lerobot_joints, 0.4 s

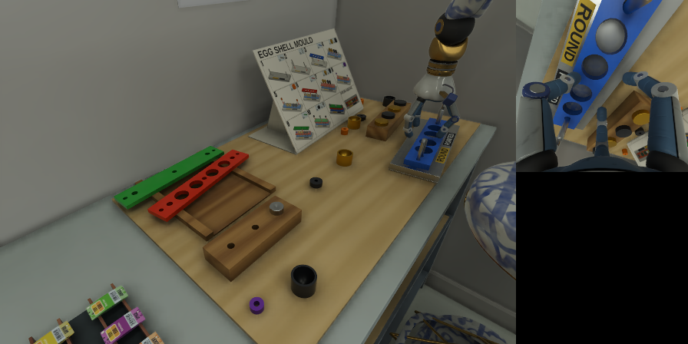R joints 15 27 -17 123 16 32 -50, 393 -185 68, 2 0 -100, 99 12 2, 71, tips 0 -43 147, 37 21 147, -39 23 147. Torso joints 550. Base. Camera 201 628 425, 60 -58 -55, -72 -70 -5
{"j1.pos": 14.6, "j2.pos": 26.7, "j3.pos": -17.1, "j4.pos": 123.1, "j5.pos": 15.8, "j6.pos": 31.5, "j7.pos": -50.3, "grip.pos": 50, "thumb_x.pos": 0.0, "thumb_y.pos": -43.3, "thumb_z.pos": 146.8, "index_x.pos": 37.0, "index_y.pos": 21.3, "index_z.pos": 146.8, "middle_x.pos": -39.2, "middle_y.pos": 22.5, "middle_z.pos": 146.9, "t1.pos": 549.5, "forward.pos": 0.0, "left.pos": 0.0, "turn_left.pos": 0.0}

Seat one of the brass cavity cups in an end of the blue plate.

{"j1.pos": 0.9, "j2.pos": 27.3, "j3.pos": -17.4, "j4.pos": 120.0, "j5.pos": 14.8, "j6.pos": 33.9, "j7.pos": -33.6, "grip.pos": 38, "thumb_x.pos": 0.0, "thumb_y.pos": -34.6, "thumb_z.pos": 145.8, "index_x.pos": 29.4, "index_y.pos": 16.6, "index_z.pos": 145.8, "middle_x.pos": -30.9, "middle_y.pos": 17.7, "middle_z.pos": 146.9, "t1.pos": 549.5, "forward.pos": -0.2, "left.pos": -0.1, "turn_left.pos": 0.0}
